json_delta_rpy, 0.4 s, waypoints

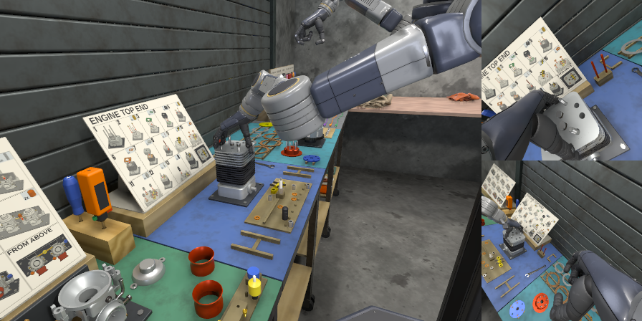R 456 -442 468, -6 17 -98, 94 34 0, 27, tips 16 18 107, 16 76 108, 7 43 74, -10 40 66, -21 39 59. L 605 -32 162, 2 -4 -100, -100 0 -2, 95, tips 15 7 124, 20 -104 125, 2 -101 125, -13 -102 122, -27 -97 106. Base. Camera 231 735 457, 39 -84 -37, -91 -41 -4

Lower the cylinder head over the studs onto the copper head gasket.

{"right": {"position": {"x": 2.8, "y": -0.4, "z": -0.8}, "rotation": {"roll": 0.0, "pitch": 0.1, "yaw": 0.0}, "thumb": {"thumb_x": -0.1, "thumb_y": -0.2, "thumb_z": 0.0}, "index": {"index_x": 0.0, "index_y": 0.1, "index_z": 0.0}, "middle": {"middle_x": 0.0, "middle_y": 0.0, "middle_z": 0.1}, "ring": {"ring_x": -0.1, "ring_y": 0.3, "ring_z": -0.6}, "little": {"little_x": 0.3, "little_y": 0.0, "little_z": -0.1}}, "left": {"position": {"x": 0.2, "y": 1.2, "z": -4.2}, "rotation": {"roll": 0.6, "pitch": 1.3, "yaw": 0.2}, "thumb": {"thumb_x": 0.1, "thumb_y": 3.0, "thumb_z": -1.0}, "index": {"index_x": 0.2, "index_y": -2.5, "index_z": -1.1}, "middle": {"middle_x": -0.1, "middle_y": -3.4, "middle_z": 0.0}, "ring": {"ring_x": 0.0, "ring_y": -3.3, "ring_z": -0.2}, "little": {"little_x": 0.4, "little_y": -1.6, "little_z": -0.2}}, "base": {"forward": 0.0, "left": 0.1, "turn_left": 0.0}}
